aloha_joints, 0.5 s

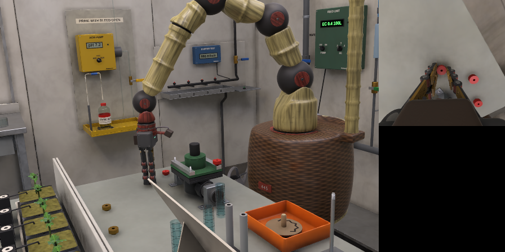R joints 29 23 36 90 0 31 17, 510 -268 25, -1 0 -100, -73 -68 0, 26. Torso joints 269. Camera 1183 867 513, -59 -78 -23, -79 61 -5
[0.512, 0.394, 0.630, 1.577, 0.003, 0.544, 0.303, 0.19, 0.269]

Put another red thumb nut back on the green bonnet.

[0.512, 0.348, 0.609, 1.596, 0.001, 0.592, 0.140, 0.15, 0.269]
